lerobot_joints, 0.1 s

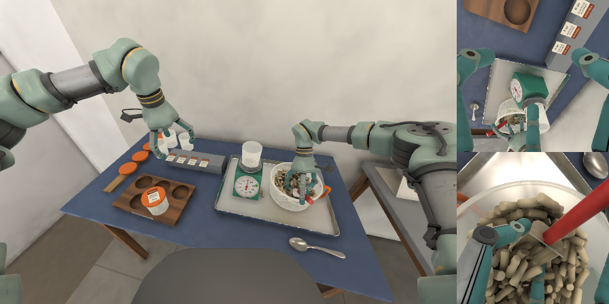R joints 97 35 -120 76 -102 113 84, 470 -299 859, -47 -8 -88, -7 100 -6, 89, tips 0 -11 147, 67 40 144, -53 42 145. L joints 108 40 -87 102 -118 114 62, 514 180 1069, 16 -7 -98, 80 60 9, 96, tips 0 56 146, 48 -28 146, -49 -28 146. Torso joints 325. Base. Head 0 40. Camera 111 0 1369, 76 0 -65, 0 -100 0
{"right_j1.pos": 97.3, "right_j2.pos": 35.4, "right_j3.pos": -120.5, "right_j4.pos": 76.1, "right_j5.pos": -101.8, "right_j6.pos": 112.7, "right_j7.pos": 83.9, "right_grip.pos": 62, "right_thumb_x.pos": 0.0, "right_thumb_y.pos": -10.6, "right_thumb_z.pos": 147.1, "right_index_x.pos": 67.3, "right_index_y.pos": 40.4, "right_index_z.pos": 144.5, "right_middle_x.pos": -53.1, "right_middle_y.pos": 41.9, "right_middle_z.pos": 145.2, "left_j1.pos": 107.8, "left_j2.pos": 39.8, "left_j3.pos": -87.2, "left_j4.pos": 101.7, "left_j5.pos": -117.7, "left_j6.pos": 114.0, "left_j7.pos": 62.1, "left_grip.pos": 68, "left_thumb_x.pos": 0.0, "left_thumb_y.pos": 56.4, "left_thumb_z.pos": 146.4, "left_index_x.pos": 48.2, "left_index_y.pos": -27.8, "left_index_z.pos": 146.2, "left_middle_x.pos": -48.9, "left_middle_y.pos": -28.1, "left_middle_z.pos": 146.3, "t1.pos": 325.4, "forward.pos": 0.0, "left.pos": 0.0, "turn_left.pos": 0.0, "pan.pos": 0.0, "tilt.pos": 40.1}

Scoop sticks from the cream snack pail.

{"right_j1.pos": 99.7, "right_j2.pos": 37.7, "right_j3.pos": -118.6, "right_j4.pos": 81.0, "right_j5.pos": -104.3, "right_j6.pos": 109.4, "right_j7.pos": 89.9, "right_grip.pos": 52, "right_thumb_x.pos": 0.0, "right_thumb_y.pos": 11.7, "right_thumb_z.pos": 133.4, "right_index_x.pos": 65.9, "right_index_y.pos": 30.9, "right_index_z.pos": 146.2, "right_middle_x.pos": -48.4, "right_middle_y.pos": 20.5, "right_middle_z.pos": 146.8, "left_j1.pos": 107.8, "left_j2.pos": 39.8, "left_j3.pos": -87.2, "left_j4.pos": 101.8, "left_j5.pos": -117.7, "left_j6.pos": 114.0, "left_j7.pos": 62.1, "left_grip.pos": 68, "left_thumb_x.pos": 0.0, "left_thumb_y.pos": 56.6, "left_thumb_z.pos": 146.3, "left_index_x.pos": 48.4, "left_index_y.pos": -28.0, "left_index_z.pos": 146.2, "left_middle_x.pos": -49.0, "left_middle_y.pos": -27.7, "left_middle_z.pos": 146.2, "t1.pos": 325.5, "forward.pos": 0.0, "left.pos": -0.1, "turn_left.pos": 0.0, "pan.pos": 0.1, "tilt.pos": 40.1}
